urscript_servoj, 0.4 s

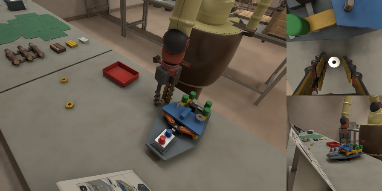R joints -4 25 43 100 -1 13 -67, 482 34 22, 0 0 -100, 95 -31 0, 41. Torso joints 273. Base. Camera 927 226 504, -60 -39 -70, -61 79 8
servoj([-0.0747, 0.4317, 0.7436, 1.7409, -0.0149, 0.2222, -1.1699])
rq_move(175)
set_torso([0.273])
set_base([0.000, 0.000, 0.0000])

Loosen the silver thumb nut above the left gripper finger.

servoj([-0.0748, 0.4202, 0.7405, 1.7485, -0.0148, 0.2284, -1.1699])
